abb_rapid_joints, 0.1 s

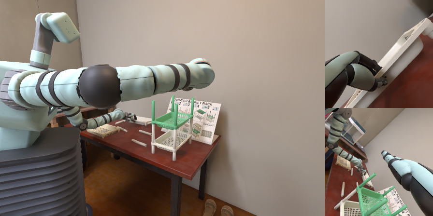R joints 90 74 -64 70 -51 98 70, 576 -235 992, -4 48 -87, -8 87 49, 25, tips 47 87 62, 22 120 82, 4 129 86. L joints 29 11 33 84 -4 -38 27, 603 506 656, 41 28 -87, -71 -49 -50, 0, tips 13 -36 104, 20 -45 105, 4 -44 105. Torso joints 133. Base. Camera 310 -812 1109, 38 90 -24, 92 -38 2
T_ROB_R: MoveAbsJ [90.5,74.2,-63.8,70.0,-51.3,97.6,69.9], vmax, fine, tool0;
T_ROB_R: g_MoveTo 24.6;
T_ROB_R: Set_thumb [46.9,87.3,62.4];
T_ROB_R: Set_index [22.2,120.3,81.7];
T_ROB_R: Set_middle [3.9,128.8,85.9];
T_ROB_L: MoveAbsJ [28.5,10.6,32.5,83.7,-3.8,-38.1,27.2], vmax, fine, tool0;
T_ROB_L: g_MoveTo 0.0;
T_ROB_L: Set_thumb [12.7,-35.9,103.8];
T_ROB_L: Set_index [20.4,-44.9,104.8];
T_ROB_L: Set_middle [4.3,-44.3,105.4];
Set_torso [132.7];
Set_base [0.0,0.0,0.0];

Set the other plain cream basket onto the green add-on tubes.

T_ROB_R: g_MoveTo 24.9;
T_ROB_R: Set_thumb [47.0,86.8,62.8];
T_ROB_R: Set_index [22.2,120.3,81.8];
T_ROB_R: Set_middle [3.7,129.6,85.2];
T_ROB_L: MoveAbsJ [27.9,9.8,32.6,86.0,-6.2,-35.6,27.3], vmax, fine, tool0;
T_ROB_L: Set_thumb [16.1,-61.3,90.2];
T_ROB_L: Set_index [16.5,-32.3,98.8];
T_ROB_L: Set_middle [3.8,-28.7,95.9];
Set_base [0.0,-0.1,0.0];
